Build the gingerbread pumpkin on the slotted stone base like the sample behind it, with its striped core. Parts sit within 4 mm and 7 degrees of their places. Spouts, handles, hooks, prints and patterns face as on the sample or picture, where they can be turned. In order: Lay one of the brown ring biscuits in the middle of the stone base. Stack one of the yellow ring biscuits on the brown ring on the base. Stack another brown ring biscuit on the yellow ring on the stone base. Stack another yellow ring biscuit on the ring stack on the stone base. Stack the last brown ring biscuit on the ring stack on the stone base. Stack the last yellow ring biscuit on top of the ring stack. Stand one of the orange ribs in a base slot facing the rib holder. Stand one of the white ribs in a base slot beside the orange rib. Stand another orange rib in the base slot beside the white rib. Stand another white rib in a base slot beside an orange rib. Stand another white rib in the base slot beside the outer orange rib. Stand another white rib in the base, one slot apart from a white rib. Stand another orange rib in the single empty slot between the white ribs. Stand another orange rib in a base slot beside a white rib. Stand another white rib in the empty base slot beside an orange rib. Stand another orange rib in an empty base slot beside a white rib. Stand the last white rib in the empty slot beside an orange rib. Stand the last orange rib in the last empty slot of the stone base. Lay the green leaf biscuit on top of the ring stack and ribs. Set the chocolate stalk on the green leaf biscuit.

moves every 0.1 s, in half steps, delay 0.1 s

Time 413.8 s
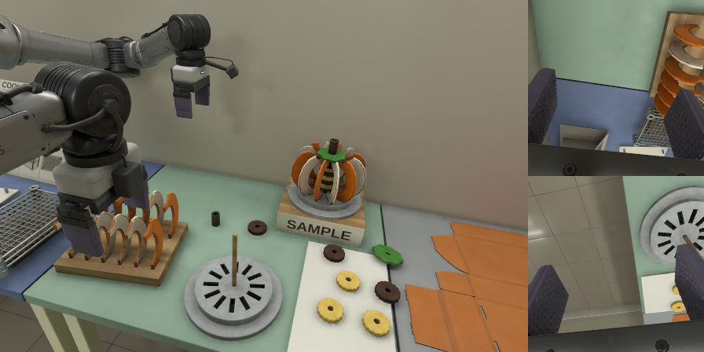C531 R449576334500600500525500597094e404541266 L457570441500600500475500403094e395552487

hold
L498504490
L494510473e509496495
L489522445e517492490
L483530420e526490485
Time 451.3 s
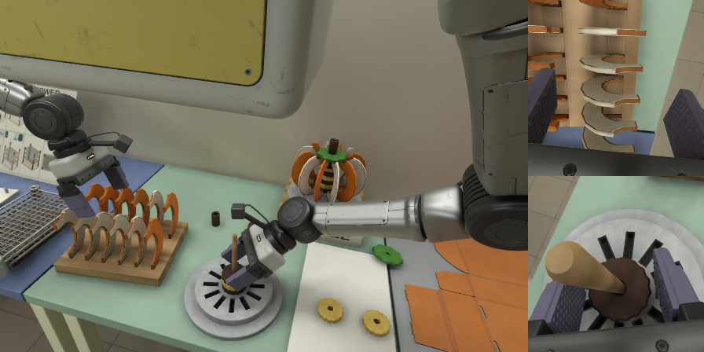C531 R487627360425563482476499597061e581555331 L421599379533594491475500403094e337512379

R524440504
R550438510500502498500
R585464509
R611496505500504500500
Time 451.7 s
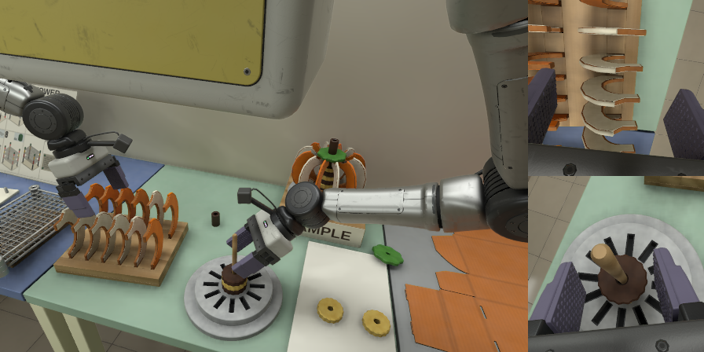C531 R493615361425564482477499597061e591548329 L421599379533594491475500403094e337512379

R622518494500504500500
R621520482500504500500
R619520466500504500500e547454451
R614522455500504500500
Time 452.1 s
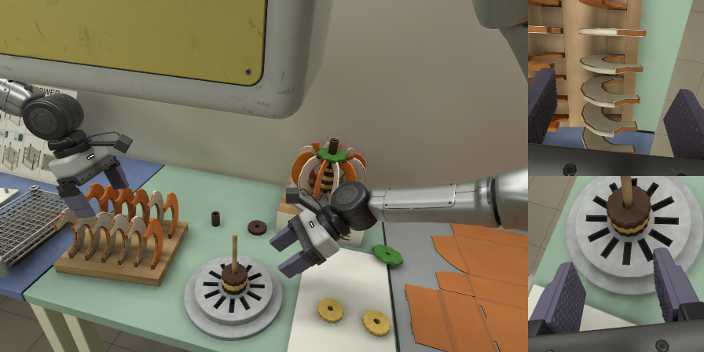C531 R515618360425564484479500598061e599542322 L421599379533594491475500403094e337512379

R599534450500504498500
R575546454498504499500
R542552469
R515546488
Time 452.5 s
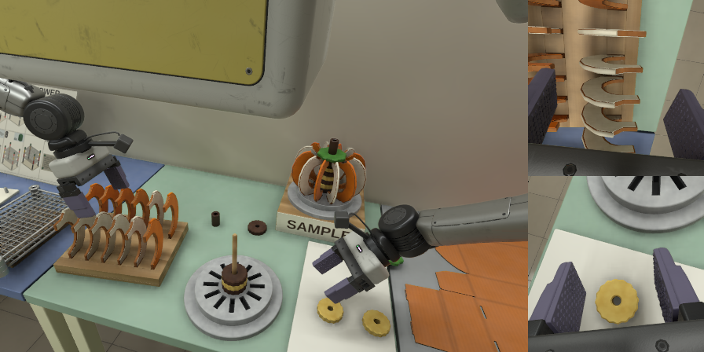C531 R535624351425564486482500598061e605536312 L421599379533594491475500403094e337512379

R500528500
hold
hold
R500500500
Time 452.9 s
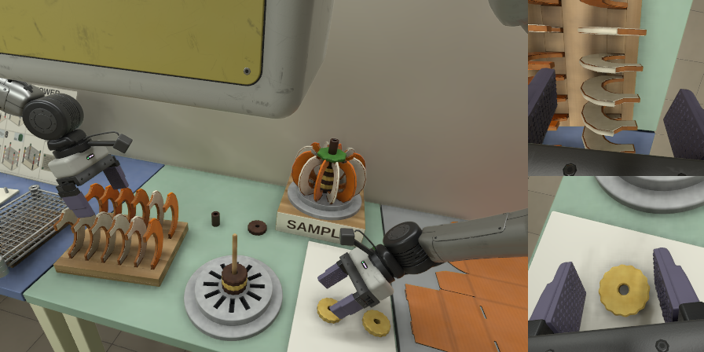C531 R537630349425564486482501598061e602539312 L421599379533594491475500403094e337512379

R498504500
R498516500502500500500
R500530502
R498538500
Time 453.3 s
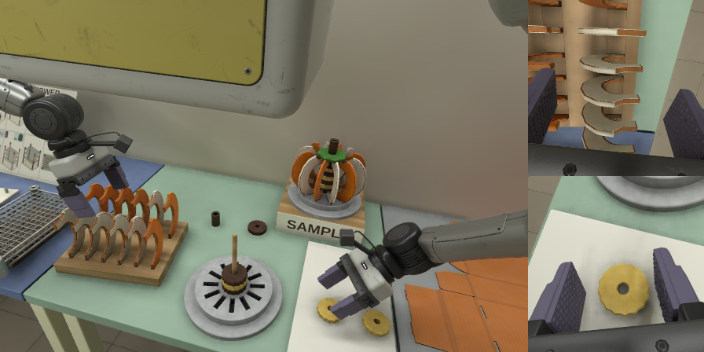C531 R537632349425565486482500598061e602539312 L421599379533594491475500403094e337512379

R500536500
R500522500
hold
hold
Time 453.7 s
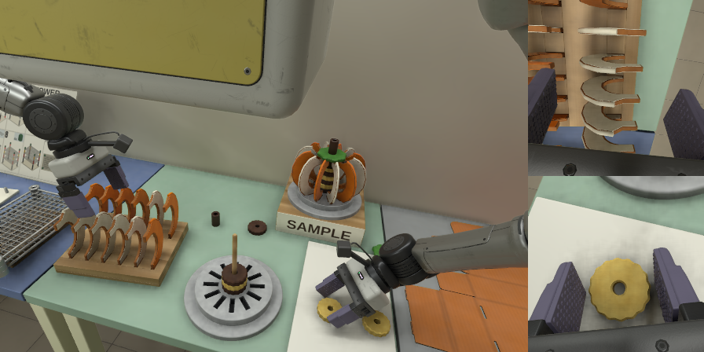C531 R537638349425565486482500598061e598544313 L421599379533594491475500403094e337512379

R500500500500500500485
hold
hold
hold
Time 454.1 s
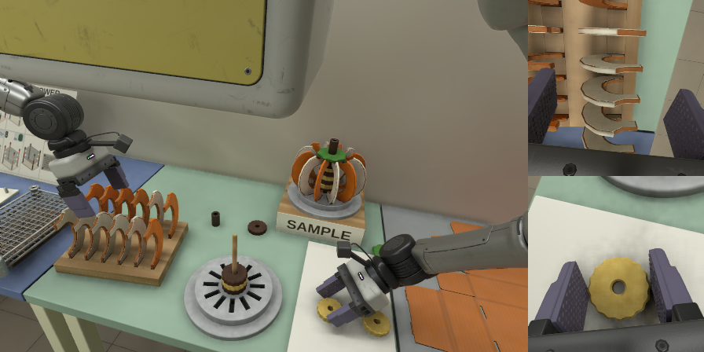C531 R537638349425565486482500598054e598544313 L421599379533594491475500403094e337512379

hold
hold
R498476500
R494450501500500500490
R483416504500502500500e543452497
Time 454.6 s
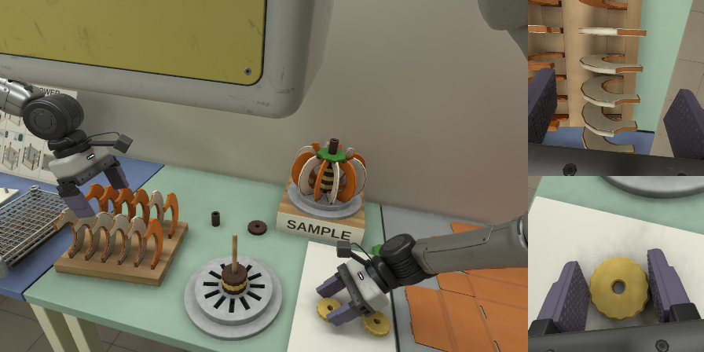C531 R537637349425564486482500598052e599543313 L421599379533594491475500403094e337512379

R463396507500504502500
R436394516500506502500
R412404520500506500500
R394414523500506500500
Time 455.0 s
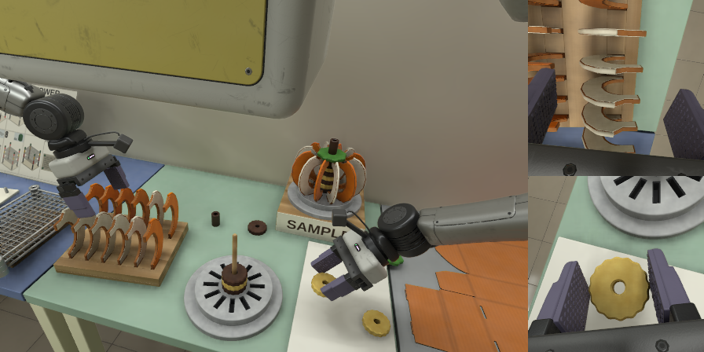C531 R527616352425565489485500599052e607533314 L421599379533594491475500403094e337512379

R389420526500508500500
R387424525499510502500
R387428525499510502500
R389438526500508500500
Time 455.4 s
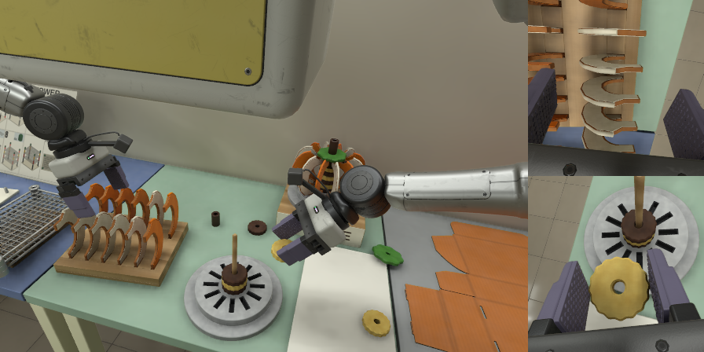C531 R505600356424565493491500600052e602539320 L421599379533594491475500403094e337512379

R397454524500508500500
R430492516
R465526507500504500500
R492530502
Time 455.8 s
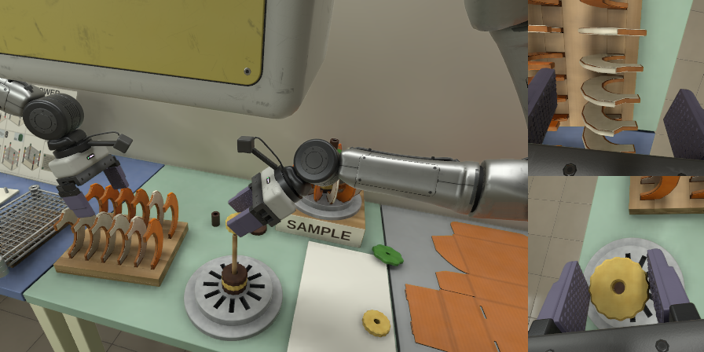C531 R487594361424565496495500600052e592548324 L421599379533594491475500403094e337512379

hold
hold
hold
R500510500498500500500
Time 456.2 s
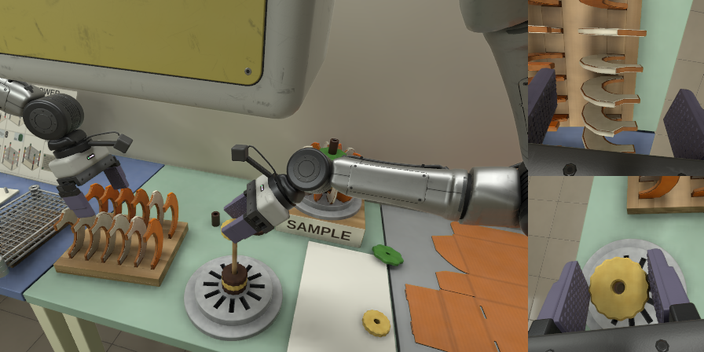C531 R487596361424565497495500600052e592549324 L421599379533594491475500403094e337512379

R500522500e498500507
R500540500e493504506
R500554500e489508505
R500574498
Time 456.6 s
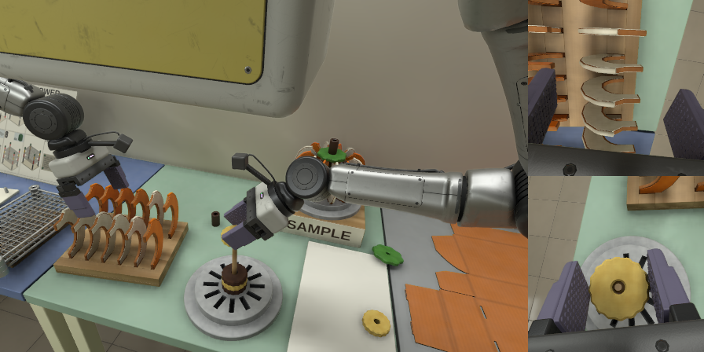C531 R487602361424565496495500600052e591549325 L421599379533594491475500403094e337511379

R500586500
R502582500
R502566500
R502546500
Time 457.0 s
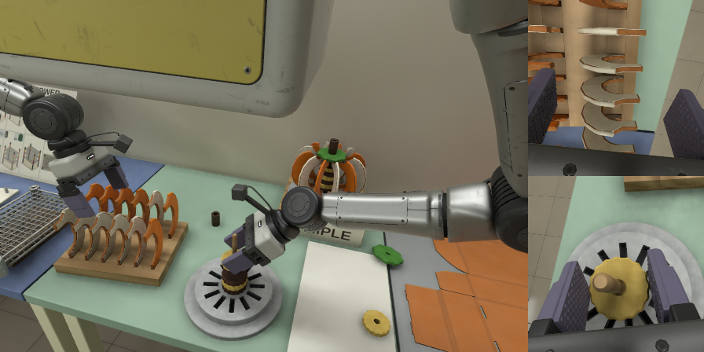C531 R487618361424564496495500600052e586553326 L421599379533594491475500403094e337512379

R500530500
R500514500
hold
hold
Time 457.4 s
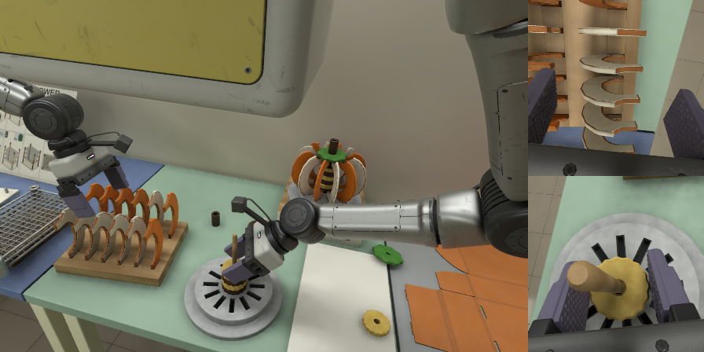C531 R487623361424565496495500600052e584554326 L421599379533594491475500403094e337512379

R500500500500500500510
R500500500500500500509
hold
hold
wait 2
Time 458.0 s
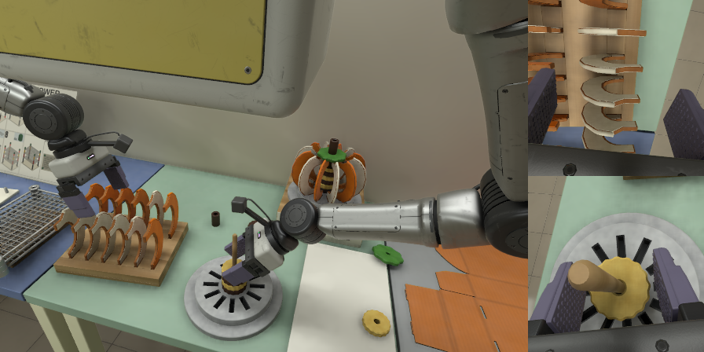C531 R487623361424565496495500600061e584554326 L421599379533594491475500403094e337512379

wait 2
R500478500
R502456501500496500500
R508440508500478500500e526474537
R517444516500454500506
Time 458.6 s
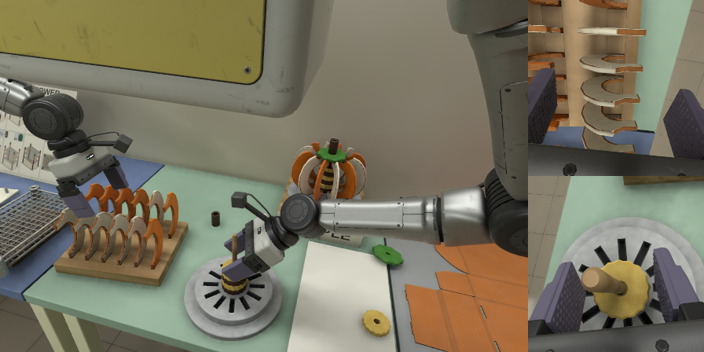C531 R487619361424565496495500600061e585553326 L421599379533594491475500403094e337511379

R524468529500428500500
R529498534500410500500
R533516539498400500500
R534520543498396500500
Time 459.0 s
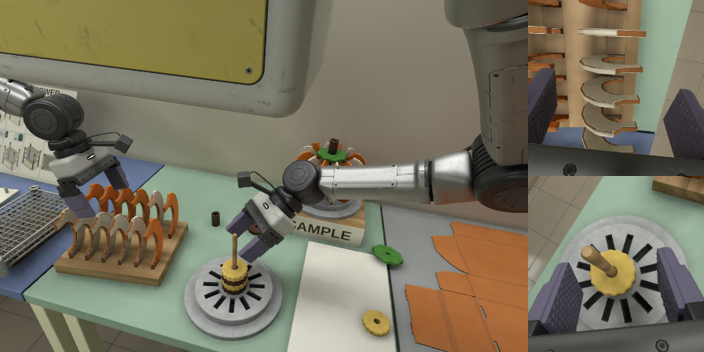C531 R492613366437565458445500583067e582548349 L421599379533594491475500403094e337512379

R534520545498396500500
R532520546500396500500
R531520548500396500500
R528520553500398500500
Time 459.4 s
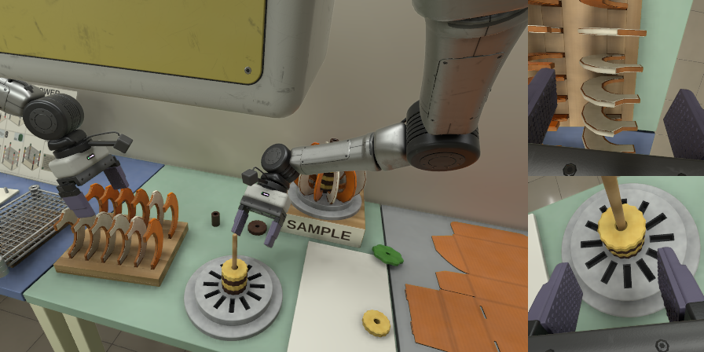C531 R499617375480565426404500526067e563546370 L421599379533594491475500403094e337512379

R526520555500398500500e380478574
R523520560500396498500
R520520563500396498500
R514520564500398500500
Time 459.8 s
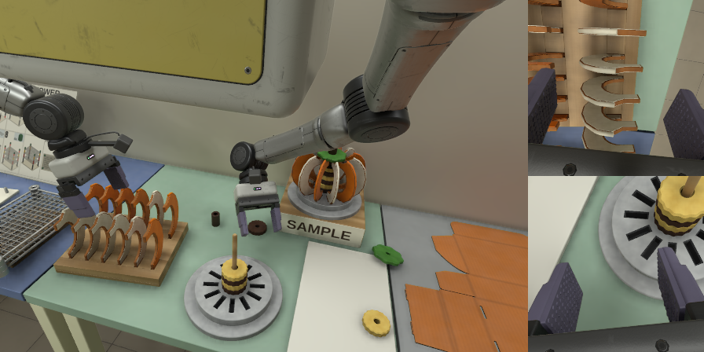C531 R504621386533564431410500457067e539542382 L421599379533594491475500403094e337512379

R513520567500398500500
R507520570502396500500e423484513
R502520574502396500500e445496502
R496520575500396500500e474512486
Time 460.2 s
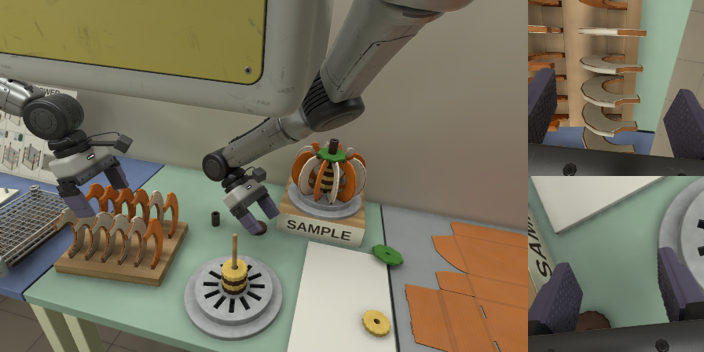C531 R506625398567564463452500412067e527540384 L421599379533594491475500403094e337512379

R493520570500400500500e498524478
R489520565500408500500e513526476
R489526548502436500500e506526476
R492532527502464500500e495526472
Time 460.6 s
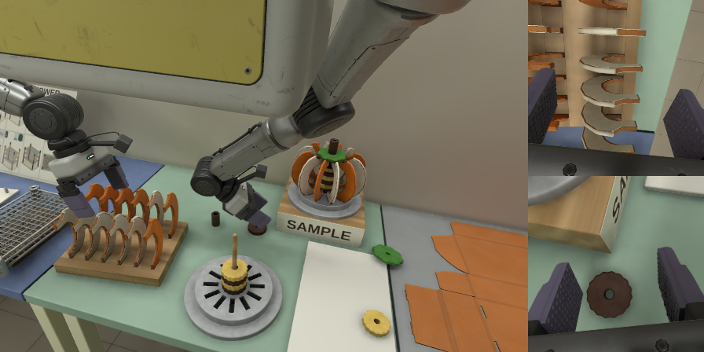C531 R505629412575564514519499402067e524543381 L421599379533594491475500403094e337511379

R496524509500484500500e493518481
Re498506492
hold
hold
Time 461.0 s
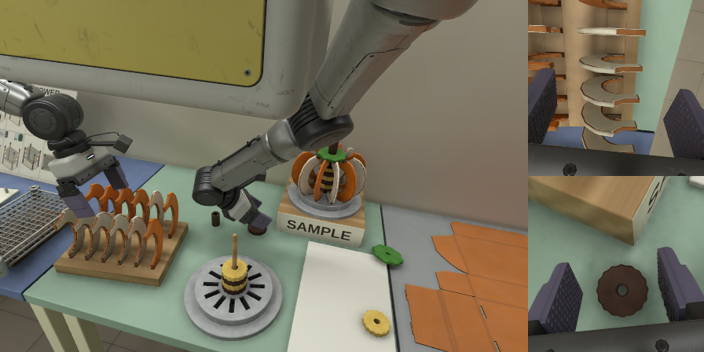C531 R504633416572564526535499406067e523547377 L421599379533594491475500403094e337512379

hold
hold
R500516500
R500532500502500501500
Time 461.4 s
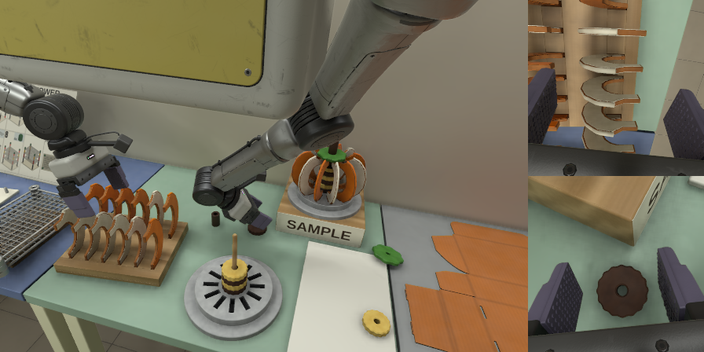C531 R504633416572564526535499406067e523547377 L421599379533594491475500403094e337512379

R498540499e462524462
R500536498e460522463
R500524498e469514477
hold
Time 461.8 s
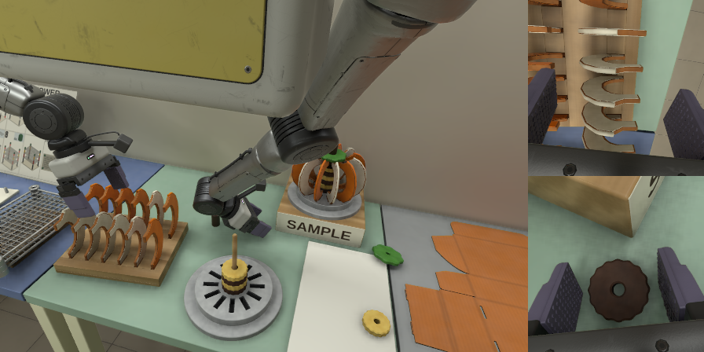C531 R504641416572564527535500406067e516551371 L421599379533594491475500403094e337511379

hold
R500498502500500500479
R500500500
hold
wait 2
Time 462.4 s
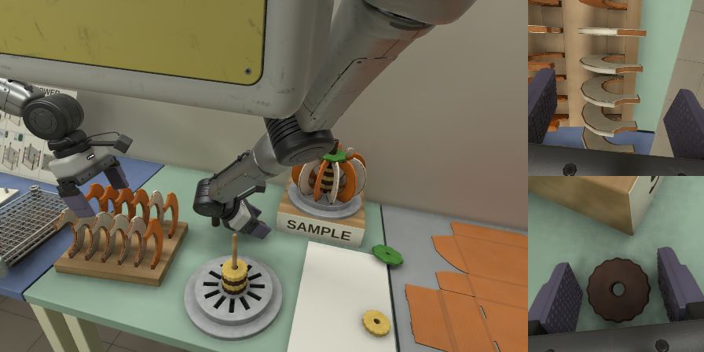C531 R504641416572564527535500406067e515551370 L421599379533594491475500403094e337512379

hold
hold
hold
hold
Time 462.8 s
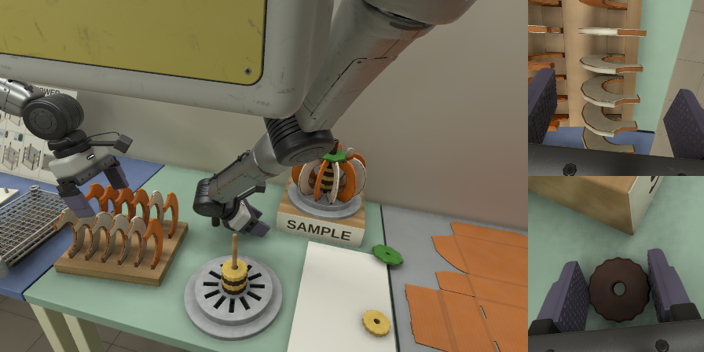C531 R504641416572564527535500406052e515551370 L421599379533594491475500403094e337512379

hold
R500480500500500500492
R500458498
R499430490
R496412476500500500500
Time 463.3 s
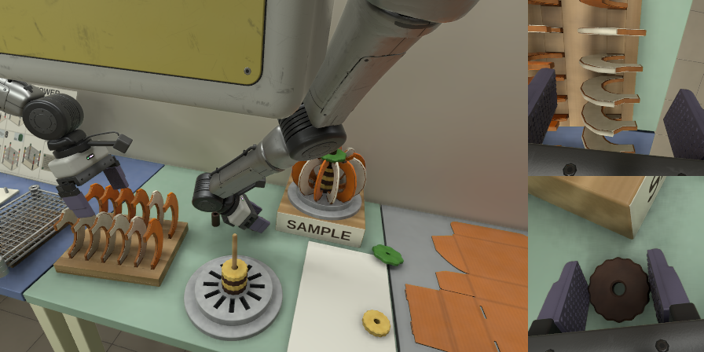C531 R504634415572564527535501406052e524549375 L421599379533594491475500403094e337512379

R490404453500498500500
R487406433500496498500
R482416412500494498500
R479424402500494498500e528484514
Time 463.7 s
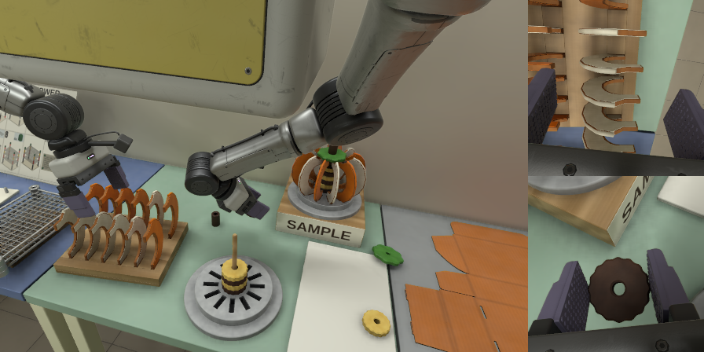C531 R501617405571565529537501407051e536545379 L421599379533594491475500403094e337512379

R476430399500494500500e490454544
R476432399500494498500e455426567
R478432398498494499500e432420567
R480434396498494499500e420428551
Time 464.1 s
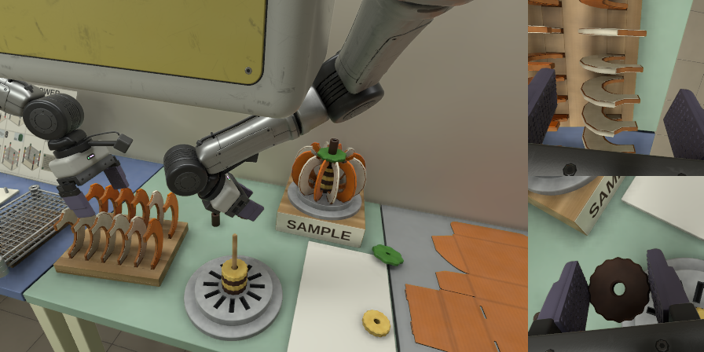C531 R497602385569564533542502409051e536536387 L421599379533594491475500403094e337511379

R482444397500494498500e419450529
R482462404499494496500e419474508
R487494431e440500492
R493522465e467514486
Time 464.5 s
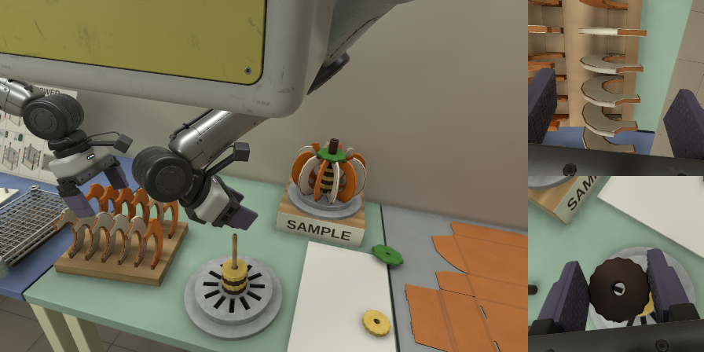C531 R493593365568564536547501412051e520526393 L421599379533594491475500403094e337512379

R497528488
R499514496
hold
hold
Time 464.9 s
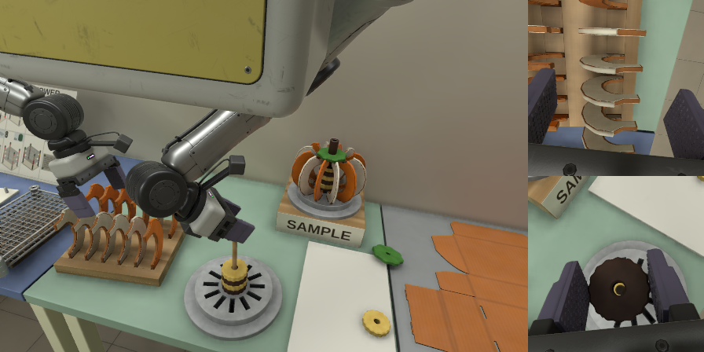C531 R492597362568564536547500411051e516528391 L421599379533594491475500403094e337511379

R498510500
R498522500500500502500
R498534500e508526483
R500546500e518542475
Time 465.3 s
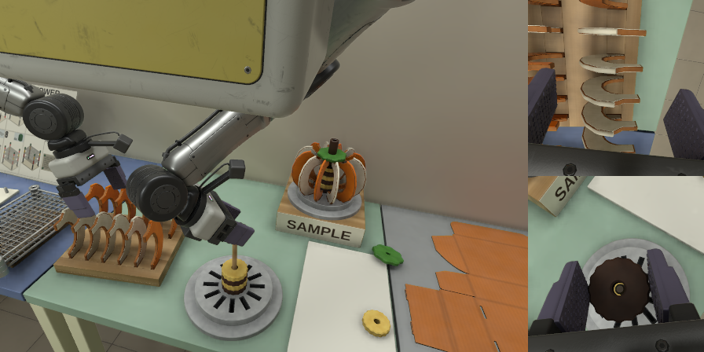C531 R492600362568564536547501411051e516530390 L421599379533594491475500403094e337511379

R500564498e525558461
R500574500e525564452
R500568500e523556453
R502556500e517544461
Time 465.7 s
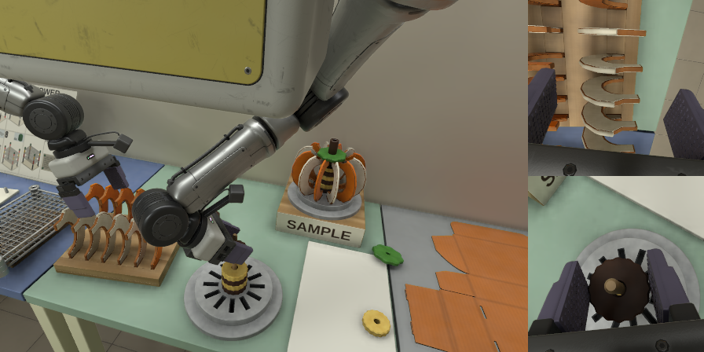C531 R492612362568564536546500411051e520540383 L421599379533594491475500403094e337512379

R500540500e513532470
R500526500e509522479
R500514500e505512488
hold
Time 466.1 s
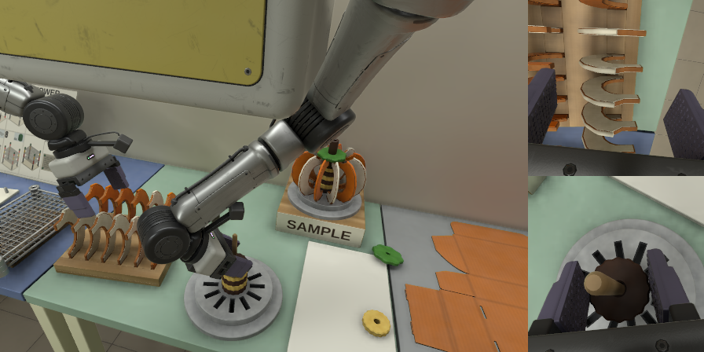C531 R492620362568564536546500411051e523547377 L421599379533594491475500403094e337512379

hold
hold
R500500500500500500510
R500500500500500500509
hold
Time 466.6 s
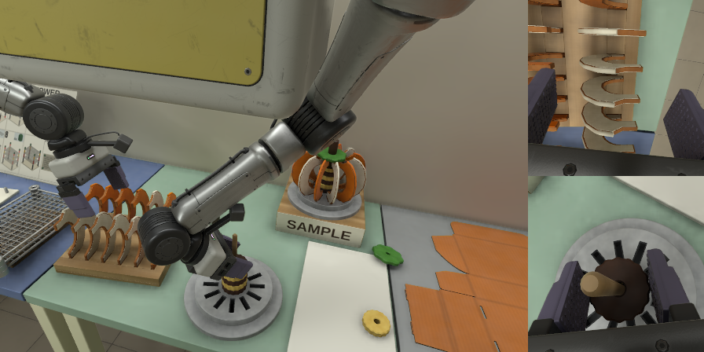C531 R492620362568564536546501411052e523547376 L421599379533594491475500403094e337512379

hold
hold
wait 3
R500476500
R502450500500502500500e506476525
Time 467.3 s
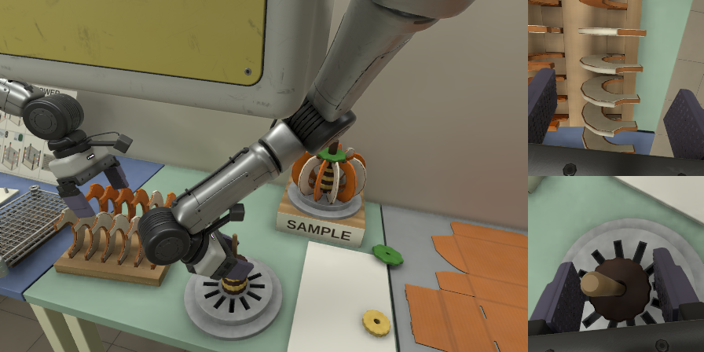C531 R492620362568564536547501411060e523547376 L421599379533594491475500403094e337512379

R510416498500512500500e497444554
R521396493500526500500e497422569
R546404484500556498500e535436555
R568434475500584498500e570450540
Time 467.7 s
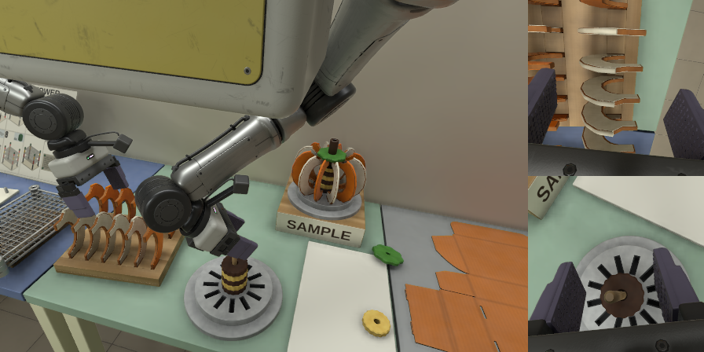C531 R495603361571565528536501407060e523538386 L421599379533594491475500403094e337512379

R580476467500600498500e593464526
R578508468500606498500e616484502
R574530467500606498500e639508471
R572536467500606500500e652516449
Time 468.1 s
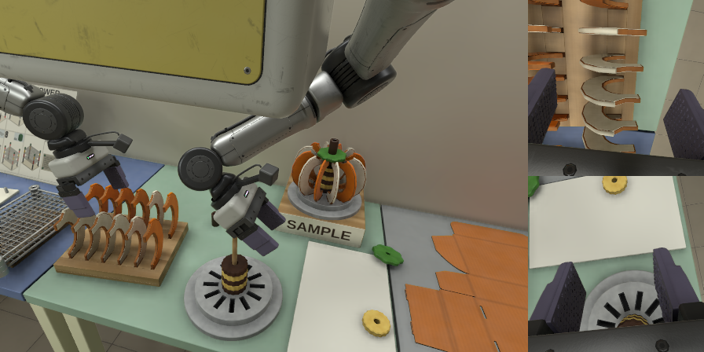C531 R510599355572564476468501405060e541530391 L421599379533594491475500403094e337512379

R571538470500604500500e658518425
R567538473498604500500
R567540473498604500500
R564540478500602500500
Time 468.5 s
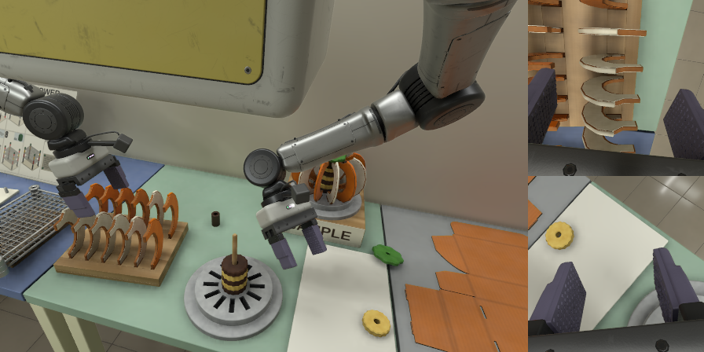C531 R524607349537564433412500452060e572533377 L421599379533594491475500403094e337511379

R563538480500602500500
R562538482500602500500e605480385
R564538484502604500500e590476382
R565538488502602500500
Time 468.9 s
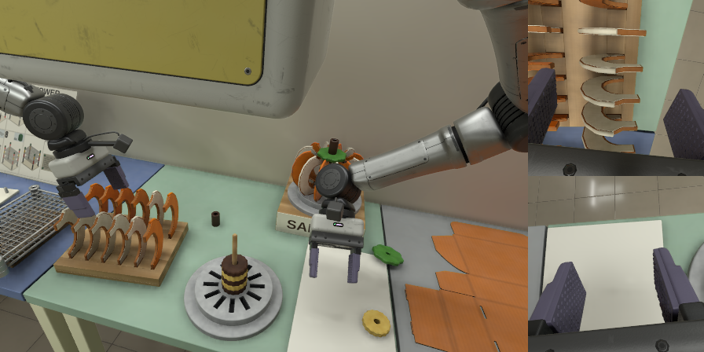C531 R537615345483564425403501523060e597531354 L421599379533594491475500403094e337512379

R565538490500602500500
R564538494500602502500
R565538496502600501500
R563538496502594500500
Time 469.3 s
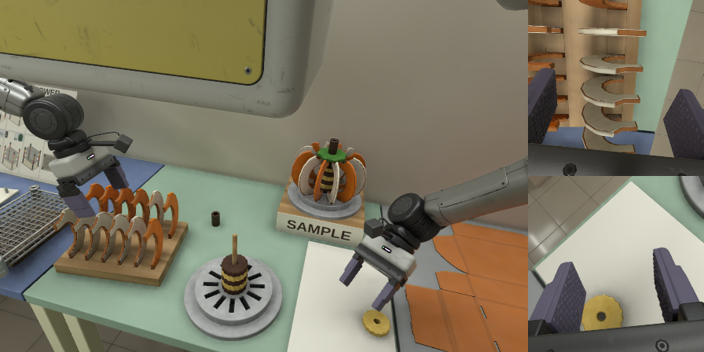C531 R552623344434564461450500587060e611526324 L421599379533594491475500403094e337511379

R547540496500568500500
R527538499500540500500
R507526502502516501500
hold
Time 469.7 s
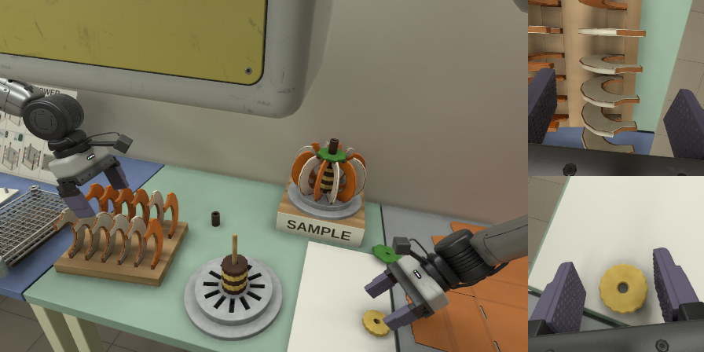C531 R559630343425564486482500598060e610528315 L421599379533594491475500403094e337512379

R498502499500500500500
hold
hold
hold
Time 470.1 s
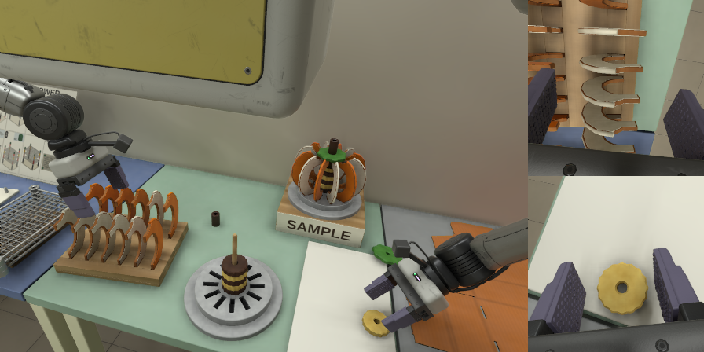C531 R559630343425564486482500598060e610528315 L421599379533594491475500403094e337512379

hold
R498516500e494510510
R498532500e485522514
R498538500
R500534498
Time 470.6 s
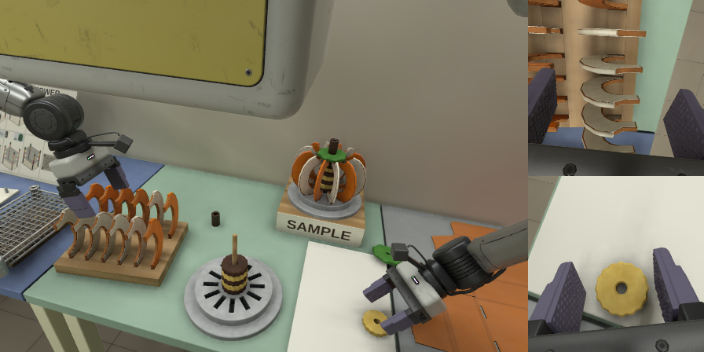C531 R559633343425564486482500598060e609530317 L421599379533594491475500403094e337512379

R500522498
hold
hold
R500500500500500500485
